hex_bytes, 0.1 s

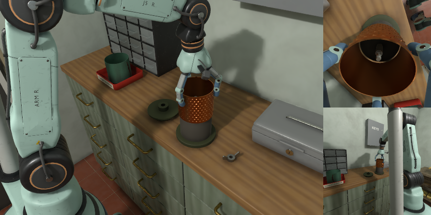R 65 460 657, 5 100 6, -97 4 26, 104, tips 0 -60 147, 53 31 147, -51 29 147. Base. Camera 638, -5 62 79, 100 8 0

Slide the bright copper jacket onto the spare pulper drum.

8098048948008008005F3800800800800800800800800800800800800
